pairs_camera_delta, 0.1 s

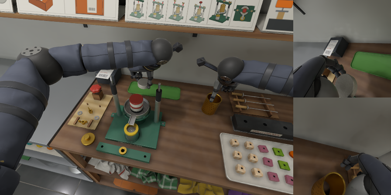R 318 -19 637, 0 69 73, 67 -54 51, 84, tips 15 -2 125, 23 96 126, 6 96 126, -10 40 66, -21 39 59. L -13 -69 613, 0 68 74, 62 58 -53, 50, tips 15 -13 124, 24 -78 125, 6 -78 125, -10 -41 61, -22 -40 55. Base. Camera 570, 0 -68 -73

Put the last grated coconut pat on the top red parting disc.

R: position x=+0 y=+0 z=+0 grip=+1 thumb thumb_x=+0 thumb_y=-1 thumb_z=+0 index index_x=+0 index_y=+0 index_z=+0 middle middle_x=+0 middle_y=+0 middle_z=+0 ring ring_x=+0 ring_y=+0 ring_z=+0 little little_x=+0 little_y=+0 little_z=+0 | L: position x=-15 y=+11 z=-45 rotation rx=-0.5 ry=-0.2 rz=+0.1 grip=-15 thumb thumb_x=+0 thumb_y=-5 thumb_z=+0 index index_x=-1 index_y=+3 index_z=-1 middle middle_x=+0 middle_y=+2 middle_z=+0 ring ring_x=+0 ring_y=+1 ring_z=+0 little little_x=+0 little_y=+0 little_z=+0 | base forward=+0 left=+0 turn_left=+0.0
